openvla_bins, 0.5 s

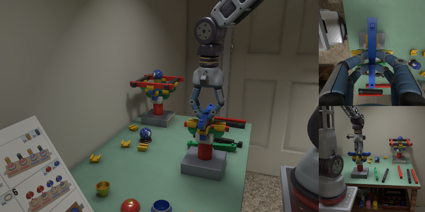R 150 22 822, 1 95 31, -95 -9 31, 12, tips 19 -13 147, 18 15 147, -18 14 146, -18 -14 146. Base. Camera 1263, -2 -95 -32

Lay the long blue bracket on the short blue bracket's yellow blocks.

129 137 131 128 128 128 0 128 128 128 128 128 128 128 128 128 128 128 128 128 128 128
